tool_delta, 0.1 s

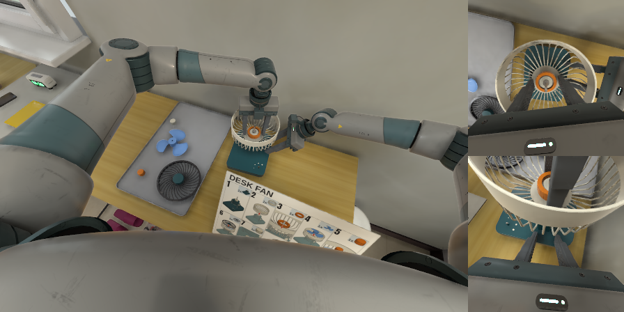R 155 685 441, -58 80 12, 20 0 98, 46. L 80 593 451, 0 100 0, 100 0 -3, 64. Base. Head 6 60. Camera 1510, 0 87 49, 100 0 0

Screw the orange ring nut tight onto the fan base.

R494499512500499500501 L502500501500500471500 B500500500
